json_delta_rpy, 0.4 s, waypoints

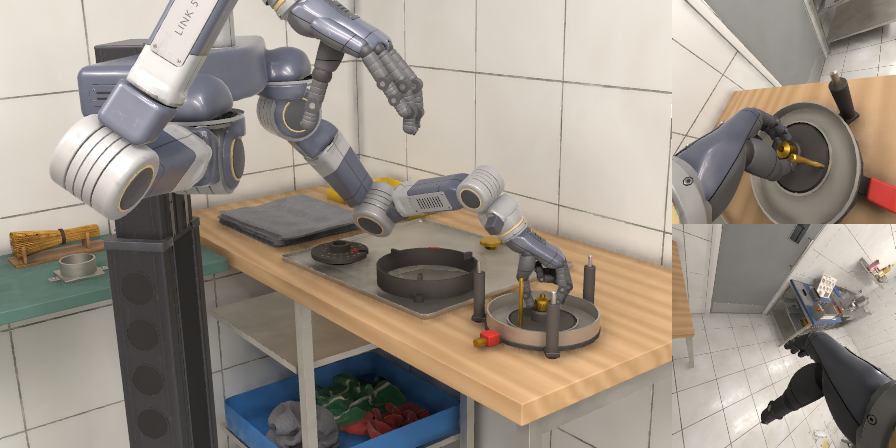R 367 -430 490, 0 0 -100, 100 0 0, 96, tips 15 -12 123, 21 106 124, 4 106 125, -13 107 122, -28 104 102. L 562 158 55, 0 0 -100, -100 -4 0, 24, tips 16 -27 125, 24 -66 125, 6 -66 125, -10 -40 66, -21 -39 59. Base. Camera 578 -1342 647, -25 93 -28, 97 25 -4

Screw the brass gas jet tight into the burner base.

{"right": {"position": {"x": 0.0, "y": 1.0, "z": 0.4}, "rotation": {"roll": -0.1, "pitch": 0.0, "yaw": 0.0}}, "left": {"position": {"x": -0.3, "y": 1.0, "z": -0.5}, "rotation": {"roll": -0.2, "pitch": 0.0, "yaw": -46.6}, "grip": 0.05, "thumb": {"thumb_x": 2.9, "thumb_y": -30.9, "thumb_z": -12.3}, "index": {"index_x": -2.0, "index_y": 12.8, "index_z": -4.2}, "middle": {"middle_x": -0.4, "middle_y": 14.9, "middle_z": -6.1}, "ring": {"ring_x": 0.0, "ring_y": 0.0, "ring_z": -3.0}, "little": {"little_x": 0.0, "little_y": 0.0, "little_z": -2.0}}}
